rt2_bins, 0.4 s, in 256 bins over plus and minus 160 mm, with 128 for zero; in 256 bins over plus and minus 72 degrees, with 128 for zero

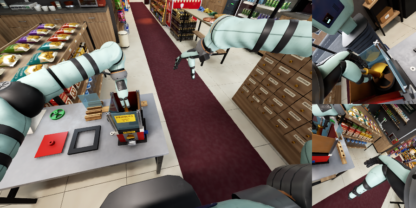R 510 -233 381, 0 0 -100, 87 50 0, 81, tips 13 -10 103, 18 89 104, 3 90 105. L 476 46 276, 13 3 -99, 97 21 13, 21, tips 13 -22 105, 18 -56 105, 3 -56 105. Base. Head -12 45. Camera 109 -18 668, 64 -15 -75, -21 -98 1

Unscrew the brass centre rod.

0 128 128 128 128 128 128 0 128 128 128 128 128 128 128 128 128 128 128 128 128 128 128 211 128 131 128 128 132 128 128 132 128 128 128 128 128 128
